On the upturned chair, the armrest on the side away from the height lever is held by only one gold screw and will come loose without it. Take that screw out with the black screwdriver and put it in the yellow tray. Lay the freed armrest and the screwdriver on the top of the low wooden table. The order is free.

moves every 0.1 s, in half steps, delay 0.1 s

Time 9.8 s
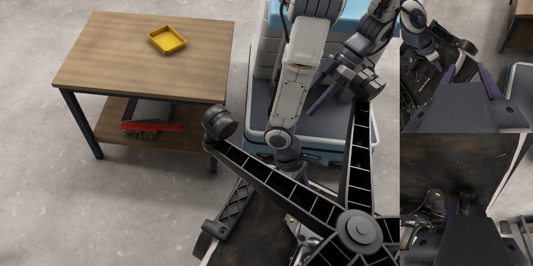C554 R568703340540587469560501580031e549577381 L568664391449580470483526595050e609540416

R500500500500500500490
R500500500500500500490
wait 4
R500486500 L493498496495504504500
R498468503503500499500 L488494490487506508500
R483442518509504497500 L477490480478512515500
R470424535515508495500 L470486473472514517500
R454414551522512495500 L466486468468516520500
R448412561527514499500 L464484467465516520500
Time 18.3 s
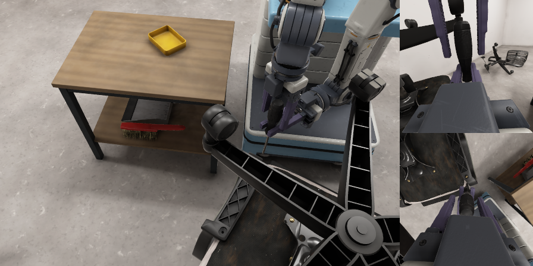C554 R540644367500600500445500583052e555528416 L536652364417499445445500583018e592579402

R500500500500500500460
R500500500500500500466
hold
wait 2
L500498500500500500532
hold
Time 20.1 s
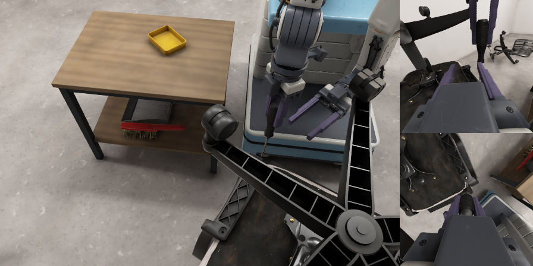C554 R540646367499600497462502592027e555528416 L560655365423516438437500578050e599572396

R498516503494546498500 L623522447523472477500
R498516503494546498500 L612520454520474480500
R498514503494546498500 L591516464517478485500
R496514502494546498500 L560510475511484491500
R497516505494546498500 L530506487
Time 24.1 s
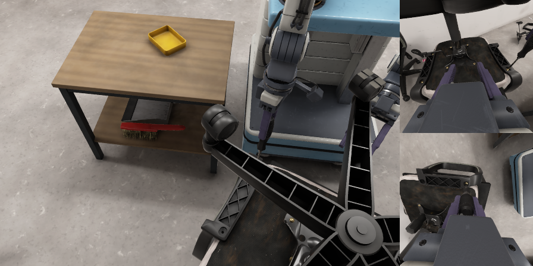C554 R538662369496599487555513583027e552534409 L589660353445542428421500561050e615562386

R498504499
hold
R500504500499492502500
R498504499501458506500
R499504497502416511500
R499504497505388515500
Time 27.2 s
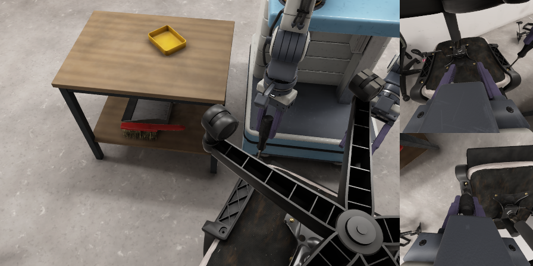C554 R538661369496599488576495435027e552533410 L589660353445542428421500561050e615562386

R501498498494614487500
R501500498495626485500
R501500498495628485500
R500502500494628484500
R500502500494628484500
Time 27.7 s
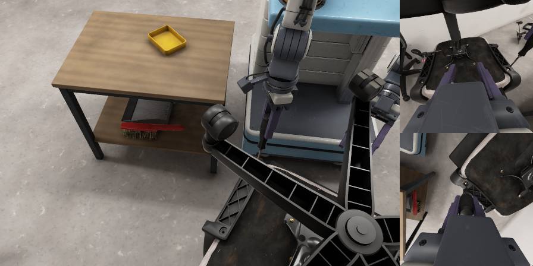C554 R538660368495599488506488401027e552533411 L589660353445542428421500561050e615562386

R500502500494630484500
R501500498495630482500
R501500498494630484500
R501500498495628485500
R500500500495628485500
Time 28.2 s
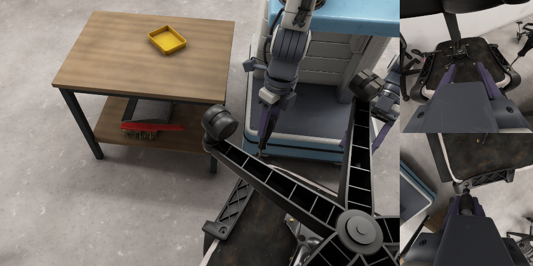C554 R538660368496599488419490443027e552533410 L589660353445542428421500561050e615562386

R500500500494628484500
R500500500494628484500
R500500500494626484500
R498502499495620485500
R498504499496584488500
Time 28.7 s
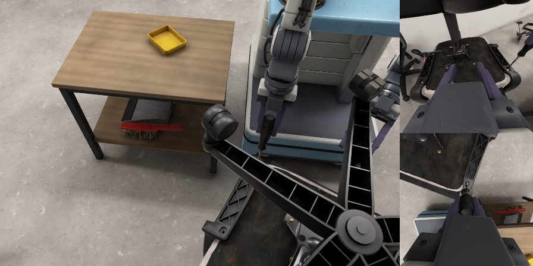C554 R538660368496599488407501537027e552533410 L589660353445542428421500561050e615562386

R500508500
R498506503498512499500
R496504507
R492504509
R490504508
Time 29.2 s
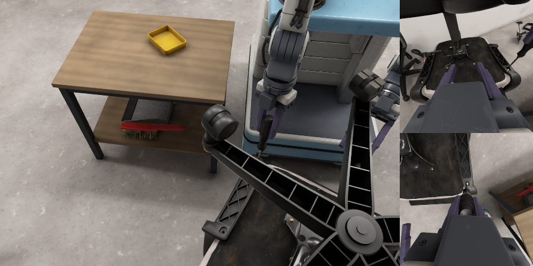C554 R538661368497599487427507568027e551533410 L589660353445542428421500561050e615562386

R498506503
R505506496
hold
R504504498
hold
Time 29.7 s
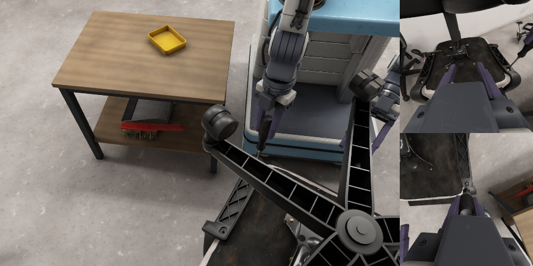C554 R538661368496599487427506568027e552534410 L589660353445542428421500561050e615562386

hold
R503504499502456504500
R503504499503412509500
R503504499506380513500
R502504501507372514500
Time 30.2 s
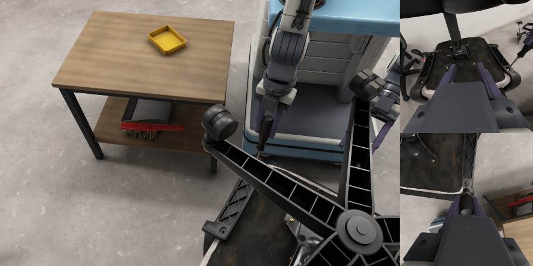C554 R538661368496599487409502542027e552534410 L589660353445542428421500561050e615562386

R502504501507370514500
R502504501506370516500
R501504503506370516500
R501504503506370516500
R501504503506370516500
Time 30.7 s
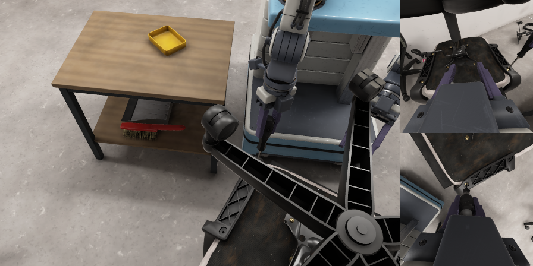C554 R538661368496599487415490448027e552534409 L589660353445542428421500561050e615562386

R501504503508368517500
R499504502508368517500
R499504502508368517500
R499504502505370518500
R499504502505370518500
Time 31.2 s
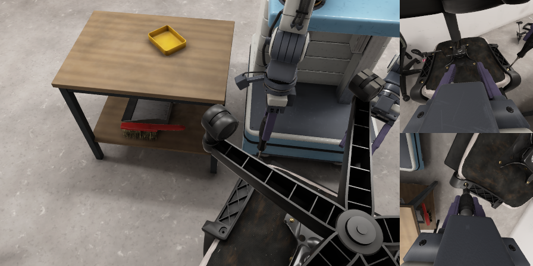C554 R538661368496599488500488401027e552534409 L589660353445542428421500561050e615562386

R497504501505370518500
R498502499505376518500
R498494499504414512500
R498486499500462507500
R498484499498528499500
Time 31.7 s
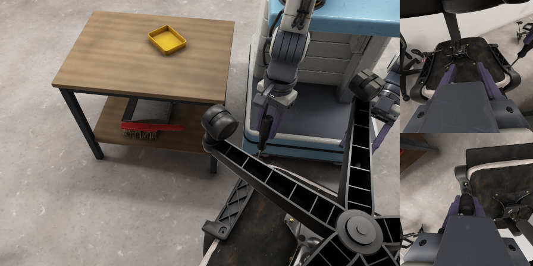C554 R538661368496599488575495434027e552534410 L589660353445542428421500561050e615562386

R500490500497582491500
R500498500495614485500
R500502500494626484500
R502502501494628484500
R502502501497628483500
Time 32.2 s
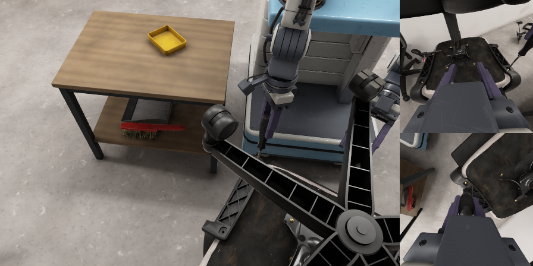C554 R538660368496599488516488402027e552533411 L589660353445542428421500561050e615562386

R502500501497628483500
R501500498495630485500
R501500498494630484500
R501500498494630484500
R500500500494628484500
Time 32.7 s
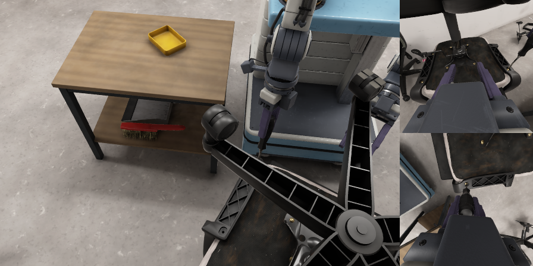C554 R538660368496599488425489435027e552533410 L589660353445542428421500561050e615562386

R500500500495628485500
R500502500495628485500
R501502498494628484500
R501502498494628484500
R500500500494620484500
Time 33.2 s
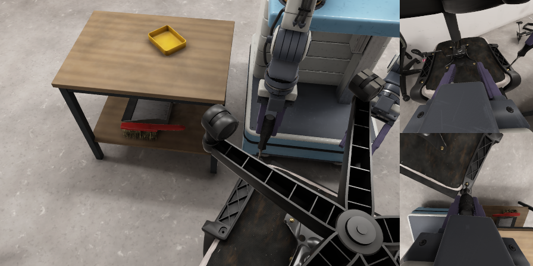C554 R538660368496599488404500528027e552533410 L589660353445542428421500561050e615562386

R500504500496584488500
R499506502
R498506503
R494504506
R492502509
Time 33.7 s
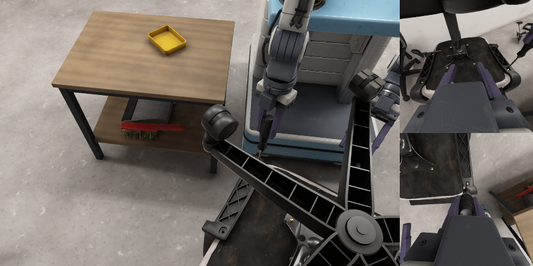C554 R538661368497599487427507568027e552533410 L589660353445542428421500561050e615562386

R492502509
R497506505502500504500
R505508496
R506506494
hold
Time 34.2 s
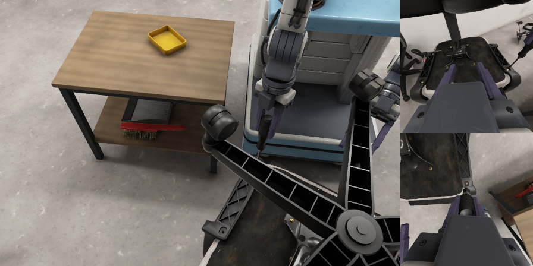C554 R538661369496599487427506569027e551534410 L589660353445542428421500561050e615562386

hold
hold
R501504498502456504500
R501504498503412509500
R502504501506380513500
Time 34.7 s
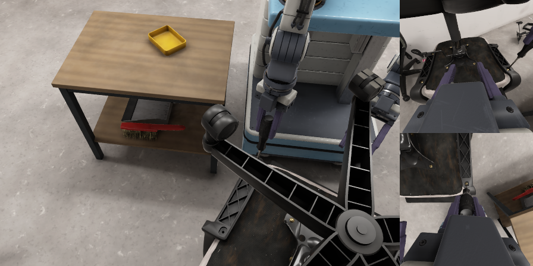C554 R538661368496599488419504558027e552534410 L589660353445542428421500561050e615562386

R502504501505372515500
R502504501505370515500
R502504501506370516500
R502504501506370516500
R502504501506370516500
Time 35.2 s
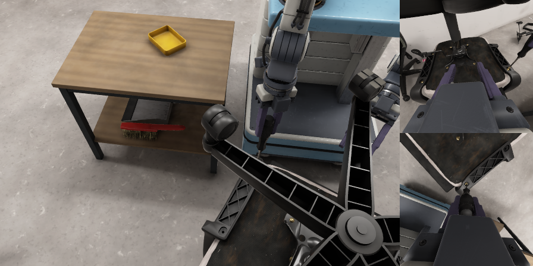C554 R538661368496599488406492466027e552534410 L589660353445542428421500561050e615562386

R500504500506368516500
R500504500506368516500
R499504502506368516500
R499504502506370516500
R499504502506370516500
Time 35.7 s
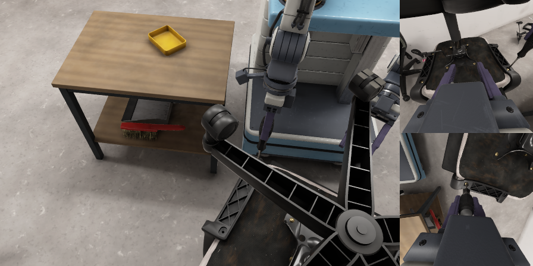C554 R538661368496599488480487403027e552534410 L589660353445542428421500561050e615562386

R500504500506370516500
R500504500505368518500
R500502500505376518500
R500494500504414512500
R498486499501464506500
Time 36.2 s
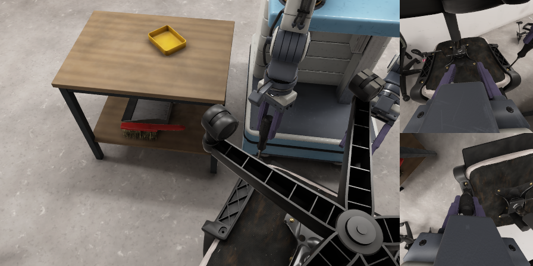C554 R538661368496599488569494428027e552534410 L589660353445542428421500561050e615562386

R498484499499528497500
R500490500497582491500
R500498500495614485500
R500500500494624484500
R500502500494628484500
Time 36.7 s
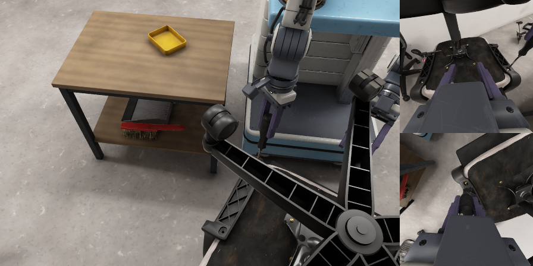C554 R538659368496599488535490407027e552533411 L589660353445542428421500561050e615562386

R502502501495628485500
R502502501497630483500
R501500498495630482500
R501500498494630484500
R500500500495628485500
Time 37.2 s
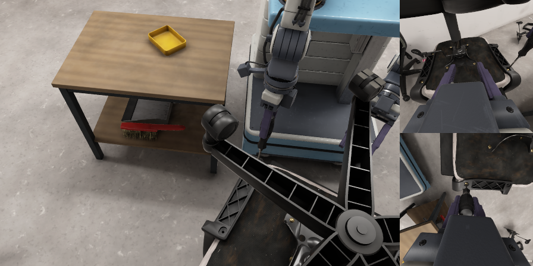C554 R538660368496599488440488421027e552533411 L589660353445542428421500561050e615562386

R500500500495628485500
R500500500494628484500
R501500498494628484500
R501502498494628484500
R501502498494628484500
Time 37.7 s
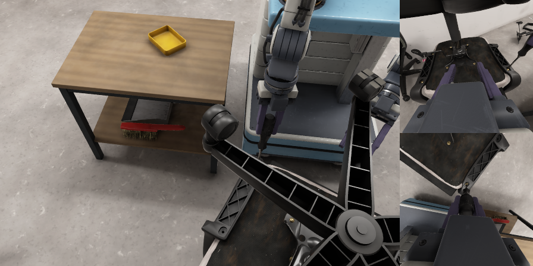C554 R538660368496599488400497508027e552533411 L589660353445542428421500561050e615562386

R500502500495620485500
R500504500498582489500
R500506500499542494500
R498506503
R494504506
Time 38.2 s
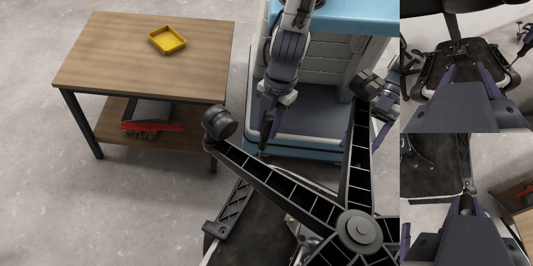C554 R538661368496599488427506568027e552533410 L589660353445542428421500561050e615562386

R492504509
R492504509
R497506505
R504508498
R505504496
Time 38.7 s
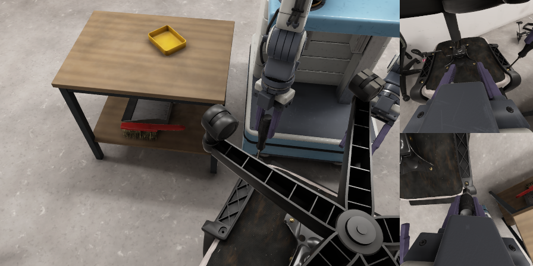C554 R537661369497599487427507569027e551533410 L589660353445542428421500561050e615562386

hold
hold
hold
R503504499501454506500
R503504499503410509500
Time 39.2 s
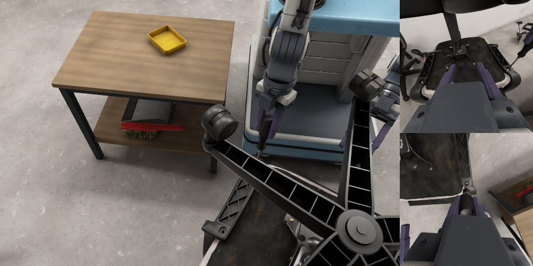C554 R538661368496599488426505568027e552534410 L589660353445542428421500561050e615562386

R501504498506380513500
R500504500506374513500
R502504501505372515500
R502504501506370516500
R502504501506370516500
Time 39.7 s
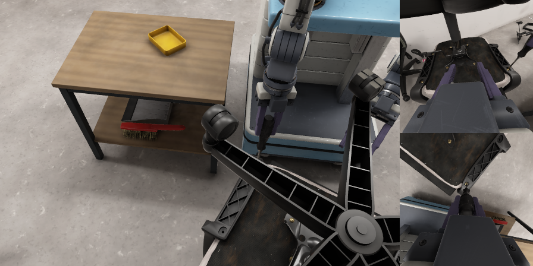C554 R538661368496599487401494485027e552534410 L589660353445542428421500561050e615562386

R502504501506368516500
R502504501506368516500
R500504500506368516500
R499504502506370516500
R499504502506370516500
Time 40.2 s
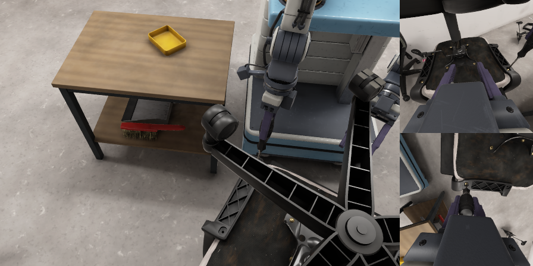C554 R538661368496599488461487409027e552534410 L589660353445542428421500561050e615562386

R499504502506370516500
R500504500506368516500
R500504500506368516500
R500502500506376516500
R500494500504414512500
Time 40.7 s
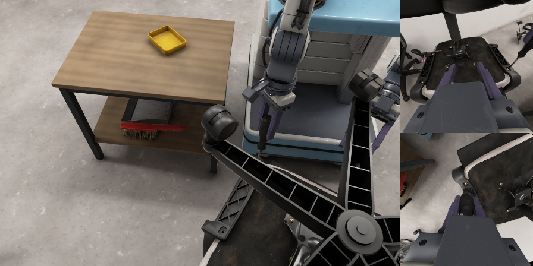C554 R538661368496599488556492418027e552534410 L589660353445542428421500561050e615562386

R500486500501464506500
R499484502499530497500
R500490500497582491500
R500498500495614485500
R500500500495624485500
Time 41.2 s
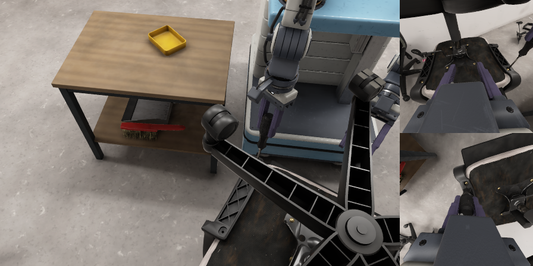C554 R538659368496599488553492415027e552532411 L589660353445542428421500561050e615562386

R500500500495628485500
R500502500494628484500
R501502498494628484500
R502502501494630484500
R503500499495630485500
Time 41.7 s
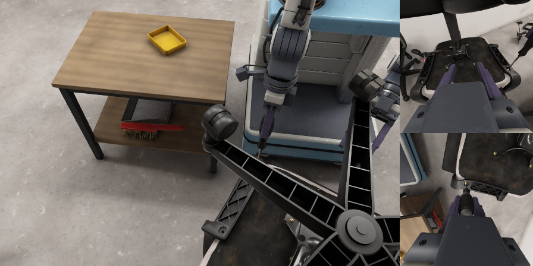C554 R538660368496599488457487411027e552533411 L589660353445542428421500561050e615562386

R500500500495630485500
R501500498494628484500
R500500500494628484500
R500500500494628484500
R500500500495628482500
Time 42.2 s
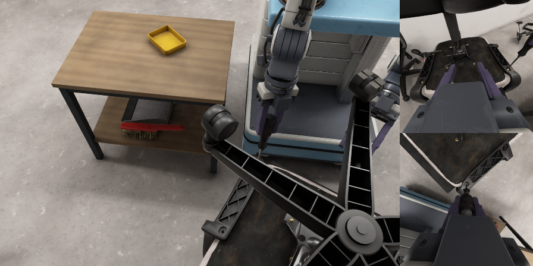C554 R538660368496599488401495489027e552533411 L589660353445542428421500561050e615562386

R501502498495626482500
R501502498495620485500
R501504498497584491500
R500506500
R498506503
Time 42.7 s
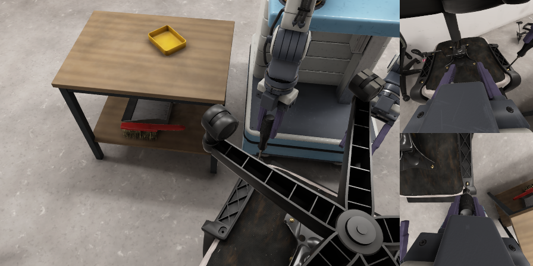C554 R538660368496599488425505566027e552533410 L589660353445542428421500561050e615562386

R493504507500502500500
R491502511
R491502511
R497506505
R505508496
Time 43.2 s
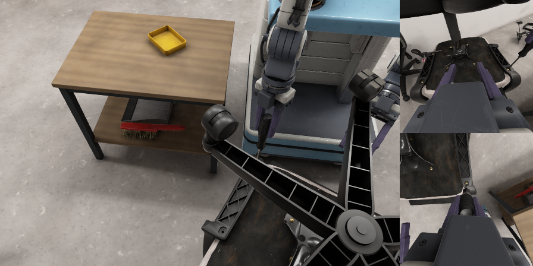C554 R537661369497599486427507568027e551533411 L589660353445542428421500561050e615562386

hold
hold
hold
R501504498502456504500
R501504498503412509500
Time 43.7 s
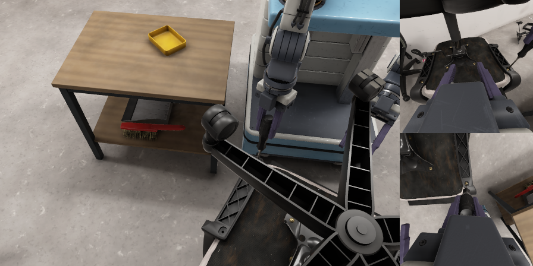C554 R538661369496599488426505567027e552534410 L589660353445541428421500561050e615562386

R501504498506382513500
R502504501505372515500
R502504501505370515500
R502504501506370516500
R502504501506370516500
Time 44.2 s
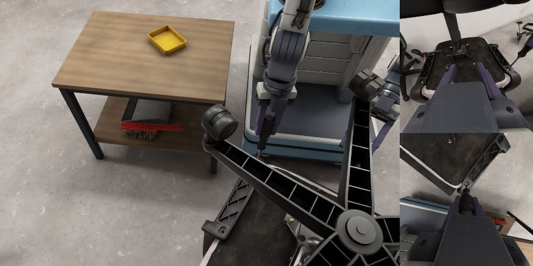C554 R538661368496599487401494485027e552534410 L589660353445542428421500561050e615562386

R502504501506370516500
R500504500506368516500
R500504500506368516500
R500504500506368516500
R499504502506370516500
